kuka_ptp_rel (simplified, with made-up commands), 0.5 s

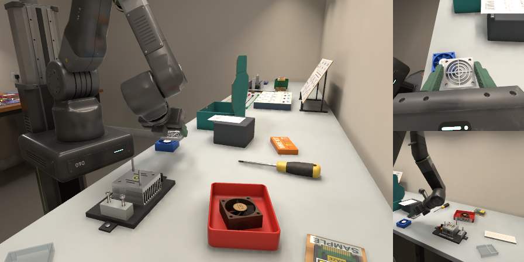R joints -1 43 105 52 69 32, 352 131 872, -31 73 -61, 92 39 -1, 59. Torso joints 438. Camera 853 -383 1089, -60 75 -29, 78 62 -1

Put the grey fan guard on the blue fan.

PTP_REL {A1 -3.77, A2 1.64, A3 6.78, A4 5.28, A5 -6.35, A6 -6.27}
GRIP(48.9)
